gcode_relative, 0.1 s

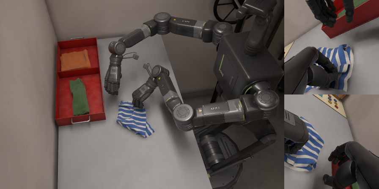R 581 -177 103, 4 10 -99, 37 92 10, 35, tips 15 22 124, 21 72 125, 4 72 125, -12 73 121, -28 75 109. L 481 -115 33, 12 4 -99, -93 -35 -13, 0, tips 15 -39 125, 21 -53 126, 6 -52 127, -13 -47 122, -28 -49 109. Base. Camera 647 752 1234, -13 -60 -79, -98 21 0

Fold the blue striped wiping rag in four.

T1 G91 G1 X0.0 Y0.0 Z0.0 A0.0 B0.0 C0.0 S35.1
T2 G91 G1 X-0.5 Y-2.5 Z3.5 A-0.3 B0.6 C0.0 S0.0
